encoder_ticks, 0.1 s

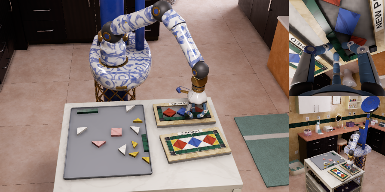R joints -58 51 -22 81 22 52 -93, 453 381 869, 0 0 -100, -54 84 0, 25, tips 0 -20 146, 20 11 146, -17 8 146. Torso joints 547. Base. Camera 1767 32 2001, -79 6 -61, 7 100 1
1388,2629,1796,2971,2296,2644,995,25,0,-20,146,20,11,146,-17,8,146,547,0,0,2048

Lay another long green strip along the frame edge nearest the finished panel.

1390,2633,1799,2963,2297,2644,996,11,0,-18,145,14,7,144,-14,8,145,547,0,0,2048
